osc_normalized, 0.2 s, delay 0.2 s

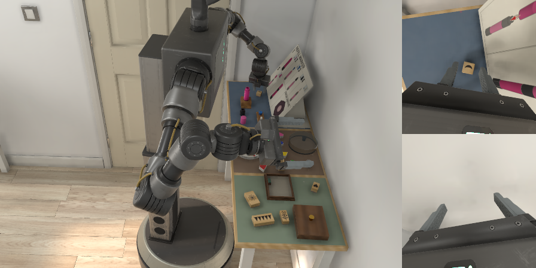R 436 -498 615, 93 35 -12, 28 -87 -40, 110. L 289 594 44, 8 35 -93, 98 -21 0, 49. Base. Camera 315 -1300 1285, -14 75 -65, 98 21 3

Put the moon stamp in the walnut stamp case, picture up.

[0.000, 0.000, 0.000, 0.000, 0.000, 0.000, -1.00, -0.001, 0.001, -0.012, 0.000, 0.000, 0.000, 0.11, 0.000, 0.000, 0.000]
